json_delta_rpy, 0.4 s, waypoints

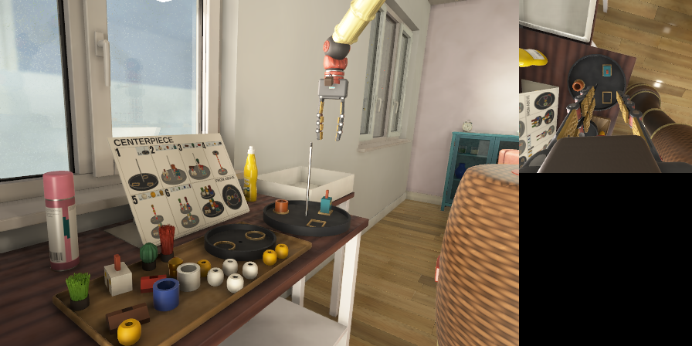R 579 -420 299, 1 0 -100, -98 -21 -1, 47. Base. Camera 198 611 361, 53 -83 -19, -84 -54 4

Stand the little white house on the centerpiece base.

{"arm": {"position": {"x": 3.4, "y": 65.4, "z": 72.9}, "rotation": {"roll": 0.1, "pitch": 0.2, "yaw": 5.5}}}
